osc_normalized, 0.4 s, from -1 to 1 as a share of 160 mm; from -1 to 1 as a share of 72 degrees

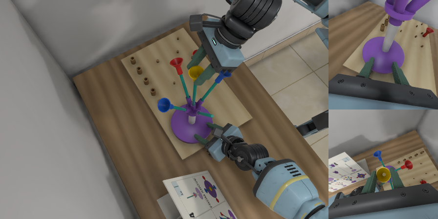R 583 -208 368, 53 1 -85, -1 -100 -2, 36. L 561 -156 49, 33 -72 -62, -91 -41 0, 49. Base. Camera 738 106 973, -8 -38 -92, -94 33 -6

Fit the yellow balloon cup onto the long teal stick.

[-0.002, 0.000, 0.040, 0.000, 0.000, 0.000, 0.53, 0.000, 0.000, 0.000, 0.000, 0.000, 0.000, 0.10, 0.000, 0.000, 0.000]
